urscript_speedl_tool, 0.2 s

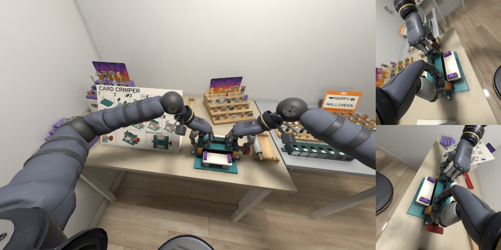R 203 410 323, 1 100 0, -95 1 30, 31, tips 15 23 124, 24 70 126, 6 69 125, -10 39 63, -21 39 58. L 53 411 341, -1 100 0, -99 -1 -12, 32, tips 15 -23 125, 24 -70 125, 7 -71 125, -10 -40 62, -21 -39 57. Base. Camera 522, 0 67 74, 100 0 0

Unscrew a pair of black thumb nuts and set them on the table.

speedl(in_tool([0.001, -0.001, 0.001, -0.02, 0.04, 1.66]), a=5) # right
rq_move(173) # right
set_thumb([0.000, 0.000, 0.000]) # right
set_index([0.000, 0.000, 0.000]) # right
set_middle([0.000, 0.000, 0.000]) # right
set_ring([0.000, 0.000, 0.000]) # right
set_little([0.000, 0.000, 0.000]) # right
speedl(in_tool([-0.005, 0.003, 0.000, 0.00, -0.03, 1.66]), a=5) # left
rq_move(170) # left
set_thumb([0.000, 0.000, 0.000]) # left
set_index([0.000, 0.000, 0.000]) # left
set_middle([0.000, 0.000, 0.000]) # left
set_ring([0.000, 0.000, 0.006]) # left
set_little([0.002, 0.005, 0.005]) # left
set_base([0.000, 0.000, 0.00])
